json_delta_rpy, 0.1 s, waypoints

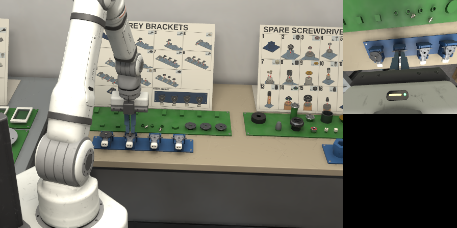R 444 205 58, 0 0 -100, 68 -74 0, 5. Base. Camera -545 -913 1024, 62 59 -52, 70 -71 2

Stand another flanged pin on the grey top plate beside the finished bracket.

{"arm": {"position": {"x": 0.1, "y": 0.0, "z": -6.2}, "rotation": {"roll": 0.1, "pitch": -0.2, "yaw": 0.0}, "grip": 0.00}, "base": {"forward": -0.7, "left": 0.0, "turn_left": 0.0}}
